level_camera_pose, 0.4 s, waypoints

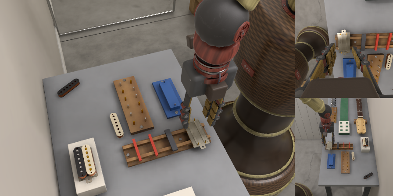R 115 571 370, 1 100 0, -95 1 -32, 47. Camera 644, 0 80 60, 100 0 0
R529643343501600500405501468047

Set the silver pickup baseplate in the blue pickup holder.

R529648340
